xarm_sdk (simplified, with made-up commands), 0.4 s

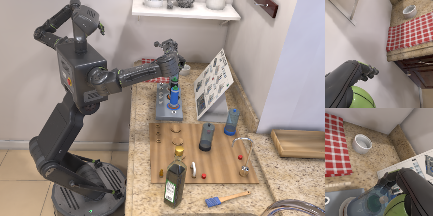R 550 -101 158, -1 -1 -100, 96 29 -1, 52, tips 15 14 124, 25 81 125, 7 81 125, -10 40 59, -21 39 54. L 260 404 250, 0 -1 -100, -100 0 0, 96, tips 15 12 123, 21 -106 124, 4 -106 125, -13 -107 122, -28 -104 102. Base. Camera -466 -1403 1022, 48 67 -57, 83 -55 7
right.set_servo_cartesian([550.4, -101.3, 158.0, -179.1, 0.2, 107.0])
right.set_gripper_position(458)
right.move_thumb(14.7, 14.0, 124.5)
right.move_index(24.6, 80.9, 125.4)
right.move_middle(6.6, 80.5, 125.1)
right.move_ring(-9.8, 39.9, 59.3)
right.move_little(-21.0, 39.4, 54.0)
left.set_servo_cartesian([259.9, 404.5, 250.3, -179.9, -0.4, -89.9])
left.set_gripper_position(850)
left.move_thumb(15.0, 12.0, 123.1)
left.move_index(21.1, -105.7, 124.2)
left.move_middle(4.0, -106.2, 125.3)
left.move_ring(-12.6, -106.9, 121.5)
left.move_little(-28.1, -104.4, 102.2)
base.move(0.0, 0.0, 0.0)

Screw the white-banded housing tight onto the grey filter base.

right.set_servo_cartesian([552.0, -101.5, 160.1, -179.9, 0.4, 59.3])
right.set_gripper_position(326)
right.move_thumb(16.6, 34.6, 121.3)
right.move_index(23.1, 69.2, 124.2)
right.move_middle(6.3, 70.9, 123.1)
right.move_ring(-9.8, 40.9, 57.3)
right.move_little(-21.0, 40.4, 52.0)
left.set_servo_cartesian([259.6, 404.7, 250.1, -179.9, -0.4, -89.9])
base.move(0.2, 0.0, 0.0)
